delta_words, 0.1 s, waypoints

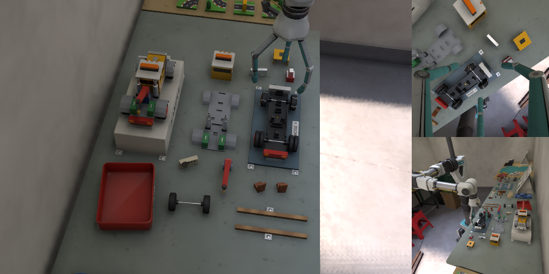R 221 916 917, -1 100 1, 97 1 23, 117, tips 0 -65 200, 56 32 199, -56 33 200. Camera 1016, 3 79 61, 100 -3 0

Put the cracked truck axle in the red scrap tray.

R right 9 down 40 away 6 ccw 9 tipright 1 open 1i500500501m500500500
